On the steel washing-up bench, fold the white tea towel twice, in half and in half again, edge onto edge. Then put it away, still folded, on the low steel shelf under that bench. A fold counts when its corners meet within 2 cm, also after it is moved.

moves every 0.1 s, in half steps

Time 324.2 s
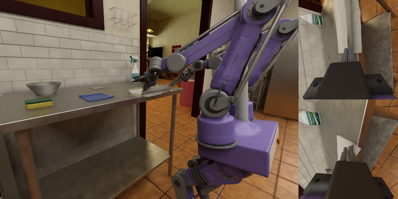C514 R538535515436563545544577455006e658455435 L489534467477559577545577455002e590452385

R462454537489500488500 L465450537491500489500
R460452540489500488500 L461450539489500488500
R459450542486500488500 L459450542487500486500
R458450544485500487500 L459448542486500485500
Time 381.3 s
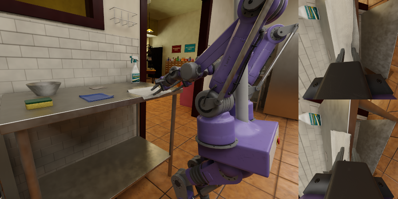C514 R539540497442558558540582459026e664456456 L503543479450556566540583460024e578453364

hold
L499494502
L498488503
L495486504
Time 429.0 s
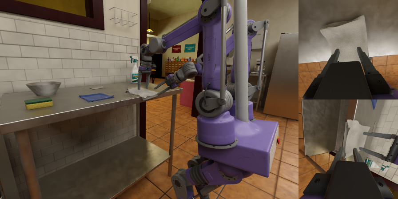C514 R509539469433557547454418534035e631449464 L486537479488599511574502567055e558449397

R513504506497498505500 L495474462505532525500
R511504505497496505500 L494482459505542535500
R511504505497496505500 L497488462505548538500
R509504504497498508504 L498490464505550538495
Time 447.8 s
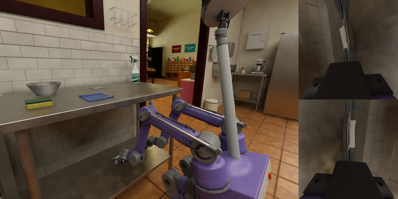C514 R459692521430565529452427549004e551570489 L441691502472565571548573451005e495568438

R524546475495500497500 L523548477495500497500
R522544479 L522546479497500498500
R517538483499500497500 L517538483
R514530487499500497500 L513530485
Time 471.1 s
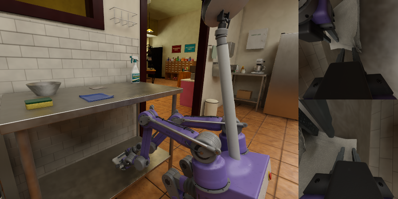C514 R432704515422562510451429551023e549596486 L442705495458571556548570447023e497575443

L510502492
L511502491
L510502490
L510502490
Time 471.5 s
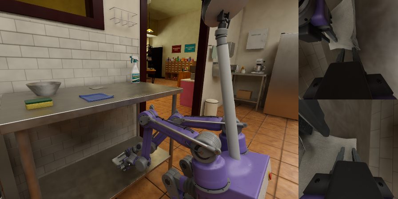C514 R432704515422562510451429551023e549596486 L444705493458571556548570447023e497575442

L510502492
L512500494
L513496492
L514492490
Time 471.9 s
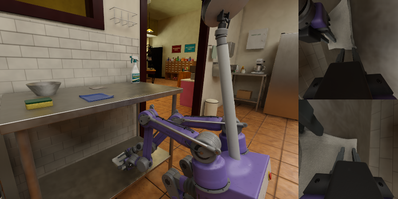C514 R432704515422562510451429551023e549596486 L447704491458572556548570447024e497575443

L513490492
L512488494
L508492496
hold
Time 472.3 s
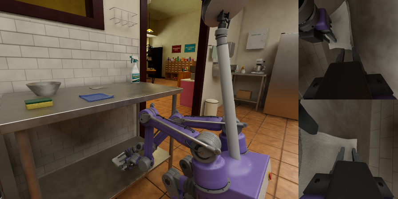C514 R432704515422562510451429551023e549596486 L449702490458572556548570447024e497572442

L500500500
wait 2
R500494500 L503498499
R503484499 L506498499
R504478498 L507498500
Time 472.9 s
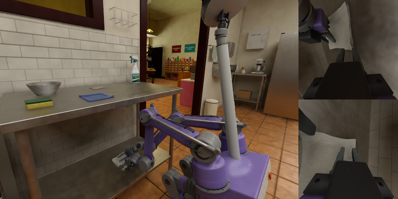C514 R433703515422562510451429551024e548594487 L450702490458572556548570447024e497572443

R508476496500500500506 L510496500
R525482493499502497500 L512496501501502498500
R542490488502504494511 L512496504501504496500
R562494485501506491500 L510496502500508493500
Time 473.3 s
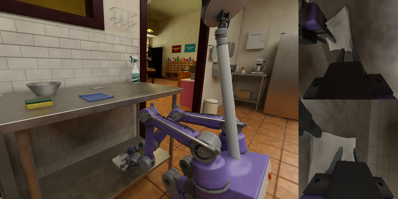C514 R438699513424563512450430551035e548586487 L452701490460572557549569446024e498571443

R574498481501506488504 L509498501500508490500
R580500480499508487500 L506498502500508490500
R581500478500508486503 L508498503500510490500
R581500478500508486500 L508498503501510488500
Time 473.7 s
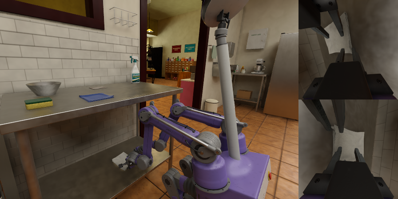C514 R455698509430570516447435554042e549575487 L454700491469575559550565443024e497569441

R580502480500508486500 L506498502502510490500
R570502483501508488500 L504500501501508491500
R556502486501506491500 L503500502500506493500
R536502491500504493500 L503498502501504496500
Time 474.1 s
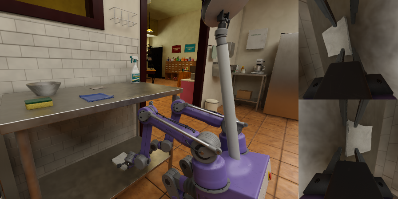C514 R471699505438576520445439557042e550569486 L455700491479576561551562440024e496568439

R518502495501502496503
hold
hold
R500500500
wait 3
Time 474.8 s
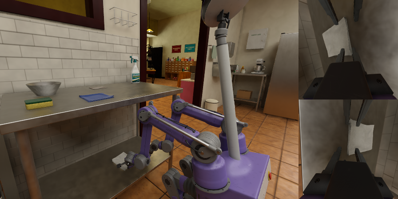C514 R473699504439576521444440557045e550568485 L455700491479576561551562440024e496568439

R484492491485506507494 L495496479498500496500
R469484486474510513489 L490492462494498491500
R463482484471512514500 L488490455495496489500
R461486483470514516495 L489490456495496489500
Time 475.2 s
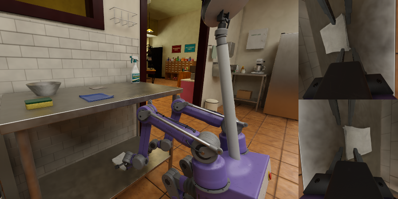C514 R467696502434574513452445569034e551567486 L453699485482579559555558439024e494565435

R460490480470514516500 L489490456494496491500
R459492481470512516495 L490490459496498492500
R458492480471512517500 L489488460496498492500
R458496480471512517500 L487488462495498494500
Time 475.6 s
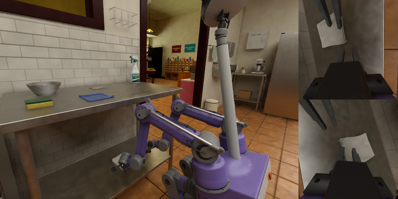C514 R458694498427568504466458584024e550570486 L451696475486582556560552439024e493561430

R456498479470512516500 L490488466495500494500
R455502481469514517500 L490490466495500494500
R453508480470514516500 L488490468496500495500
R453510480470512516500 L488488468495500497500
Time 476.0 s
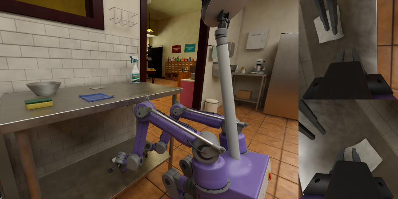C514 R448695493419559498479476595024e548578485 L448694468490584553562547437024e492558426

R453514480471512517500 L490488469495500497500
R457516482473512515500 L489490473497500498500
R461516483476510513500 L492492477497500498500
R468516487482508509500 L494492484497500498500
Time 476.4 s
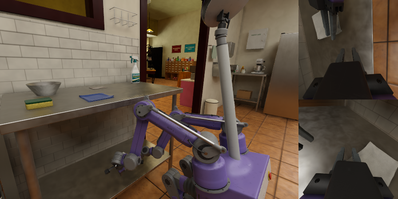C514 R440698490413550494489493599024e547589482 L446692462492586550563544436024e492555423

R480510491488504506500 L495494489
R489504495493502503500 L497498493
hold
hold
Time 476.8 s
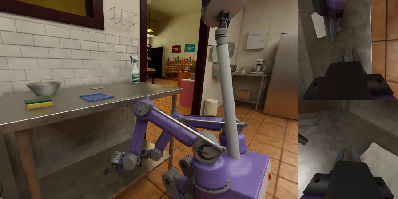C514 R435700488411546493492500600024e546593481 L446691460492587549563543435024e492554423

R500500500 L500500500
hold
R497502501500502500500
R483502503500508500500
R468500507500514500500
R465500508500516500500
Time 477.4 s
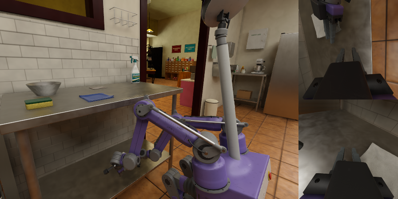C514 R433700488411546496496500600024e546595480 L446691460492587549563543435024e492554423

R470502508500516500500
R479500505500512500500
R489498502
hold
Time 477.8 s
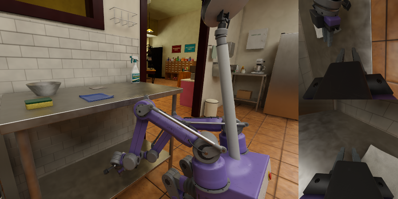C514 R427700490411546505506500600024e545597477 L446691460492587549563543435024e492554423

hold
hold
hold
R502494511514494497500 L502502504
R504488522526486494500 L503504507
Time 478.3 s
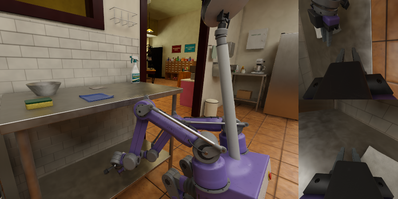C514 R427699492412547505503493600024e545596477 L446691461492587550563543435024e492554423

R508488527530482492500 L505506511502500501500
R506488526530482492500 L504508515503500502500
R505490528530482492500 L506508519503500502500
R505492528528482491500 L507510522503500502500
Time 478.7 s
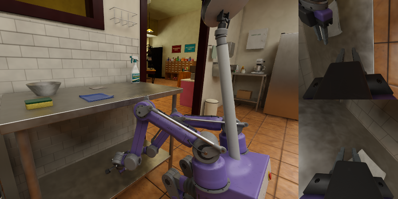C514 R429696498414551505488471595024e546592481 L447693464491585551562545436024e492556424

R508496527530482492500 L507510525502500504500
R506498526530482492500 L509510526502500504500
R505500528530484492500 L511512530505500503500
R506502526530484492500 L512512535505500503500
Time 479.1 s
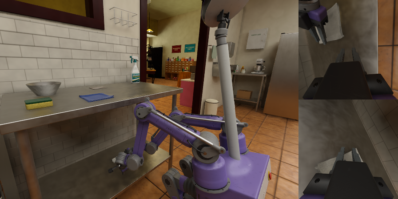C514 R430696503417555505475454585024e547589483 L449695469489584553561548437024e492559427

R508504527530482492500 L513512541504500505500
R508504527527482492500 L514514546505500506500
R506506526527484492500 L515514549507500505500
R506506523527484492500 L516514550507500505500
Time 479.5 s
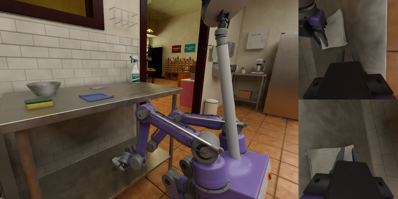C514 R431697509419559507461439569024e548589485 L452698479486581556559553439024e493563433

R506508523527484492500 L513516551505500506500
R506508523525486493500 L512516550505500506500
R504510519518490495500 L506516541
R501512513511494498500 L499516529502500501500
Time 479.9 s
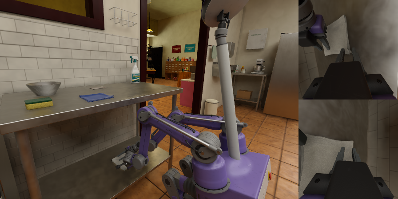C514 R433699514422561510451430552024e548590486 L454702490483579559557557441024e495567438

R500512507506498499500 L496516519502500501500
R499512504 L494512513
R499514504 L493510507
R501518503 L494510505
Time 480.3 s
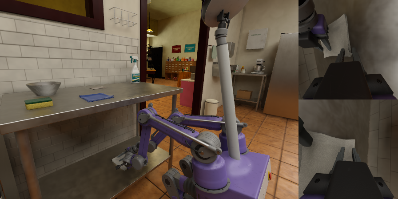C514 R432702515422562510451429550024e548593487 L453704493482578560557558441024e495571439

R499516502 L497508505
R500514500 L497506505
R500510500 L495504504
L494502505
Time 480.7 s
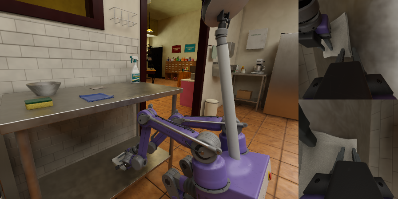C514 R432704515422561510451429551023e549596486 L452706494482578560557558442024e495572439

L493500507
L493500507
L494500505
L494498505
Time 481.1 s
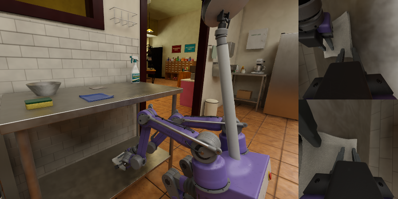C514 R432704515422561510451429551023e549596486 L451705495482578560557558441024e495573440

L494496505
L495496504
L496494502
L495492504
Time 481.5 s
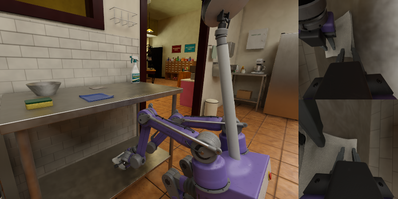C514 R432704515422561510451429551023e549596486 L450704496482578560557558441024e495572440

L495492504
L495494504500500500504
L495494504498502503500
L494492505497504505506
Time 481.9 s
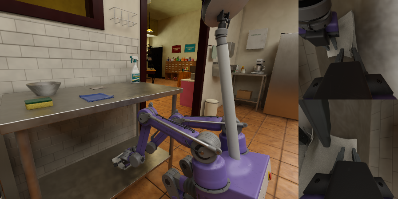C514 R432704515422561510451429551023e549596486 L448702497482579559556558440030e496570440

L493492507495506507500
L493494507492508509500
L495494507492508509500
L497494505493508510500
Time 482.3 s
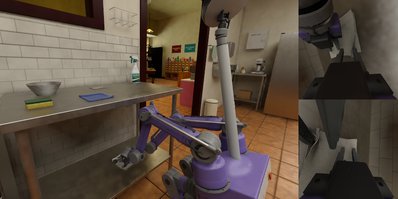C514 R432704515422561510451429551023e549596486 L447701498480580556548558434030e497568441

L496496502495504507500
L499500502498502503503
L499502502
hold
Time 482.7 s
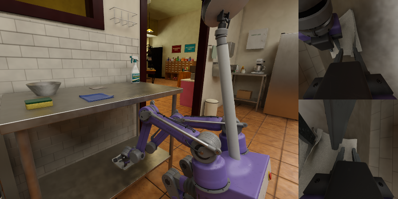C514 R432704515422561510451429551023e549596486 L447701499479581555546558433033e497567441

hold
L500500500
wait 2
R502494501
R505484503
R514484512
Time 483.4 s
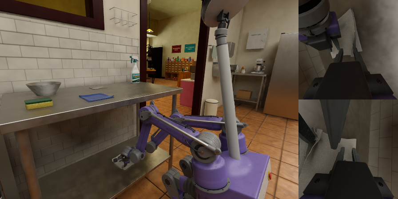C514 R433703515422562510451429551024e548594487 L447701499479581555546558433033e497567441

R523490523 L500500500498502499500
R529496532 L499502504490510498500
R529500535 L500504507482520495500
R526504530 L502506508479522495500
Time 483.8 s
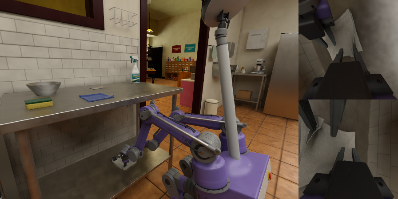C514 R439701521422562510451429551024e550591491 L447701500485585551542552425033e498567441

R518508523 L502506508479520495500
R511514512 L503508509482518495500
R504518505 L503508507486516495500
R499512502 L503510507488512496500
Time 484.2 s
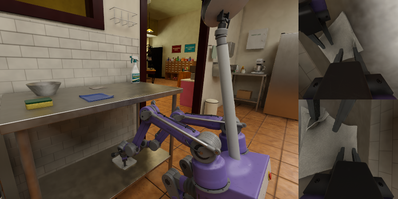C514 R441704525422561510451429551023e551593493 L447703501495592540532539414033e498568443

R500506500 L501512506490510498500
L501512503494506498500
L502510501
L500510500
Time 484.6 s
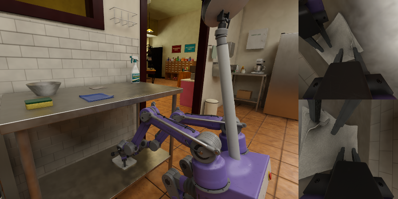C514 R441704525422561510451429551023e551593493 L448705502498593535528535410033e499571444

L500508500
L500506500
L500504500
hold
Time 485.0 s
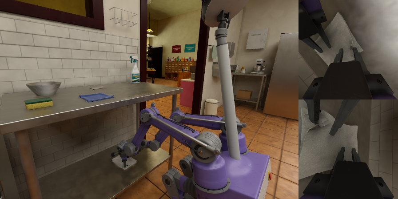C514 R441704525422561510451429551023e551593493 L448706502498593536528535411033e498572444

hold
L499502497
L501502496
L502500494
hold
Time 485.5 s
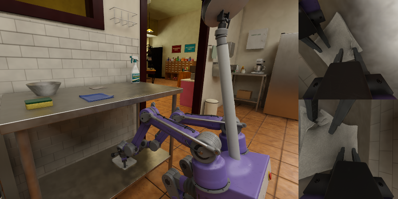C514 R441704525422561510451429551023e551593493 L448706501498593536528535411033e498571444

L501500496
hold
L501498498
L502498497
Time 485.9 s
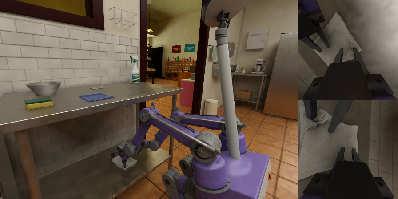C514 R441704525422561510451429551023e551593493 L448705500498593536528535411033e498571443

L501500496
L501500496
L501500496
L501502496
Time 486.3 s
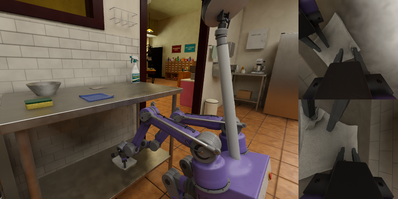C514 R441704525422561510451429551023e551593493 L448705499498593536528535411033e498570443

hold
L499502497
L499504497
L501504498
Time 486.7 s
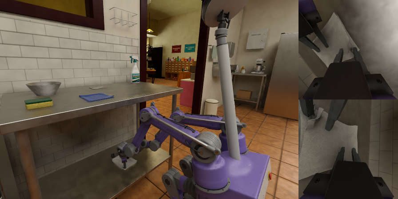C514 R441704525422561510451429551023e551593493 L448706499498593536528535411033e498570443

L500504500
L500504500
L500504500
L500504500
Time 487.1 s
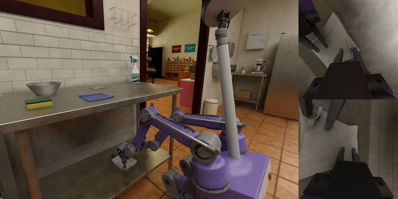C514 R441704525422561510451429551023e551593493 L448706499498593536528535411033e498571443

L500504500
L501504498
hold
hold
L499502497
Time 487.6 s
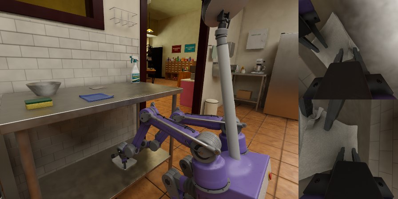C514 R441704525422561510451429551023e551593493 L448707499498593536528535411032e498571443

hold
L500500500
L500498500
L500496500
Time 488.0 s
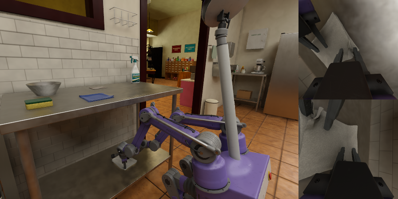C514 R441704525422561510451429551023e551593493 L448706498498593535528535411033e498570443

L500494500
L499492502
L499490502
L501490503
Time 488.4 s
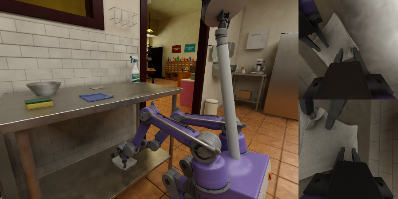C514 R441704525422561510451429551023e551593493 L448704498498593536528535411033e498569443

L501490503
L498492506
L499494509
L502496508
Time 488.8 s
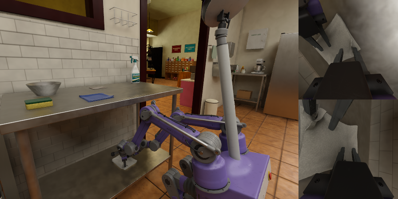C514 R441704525422561510451429551023e551593493 L448703499498593536528535411033e499568443

L502496508
hold
L501500503
hold
hold
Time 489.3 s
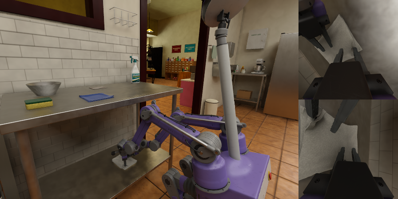C514 R441704525422561510451429551023e551593493 L449702501498593536528535411033e499567443

hold
L501500496506494502500
L500500493512488504500
L501500491514486505500
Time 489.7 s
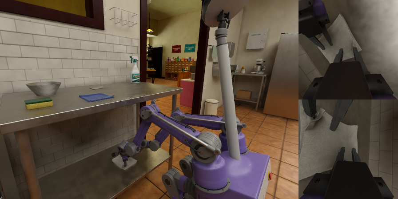C514 R441704525422561510451429551023e551593493 L449702500495592540532539414033e499567442

L502500490512486504500
L502500490512488504500
L502502490512488504500
L505502489510488502500
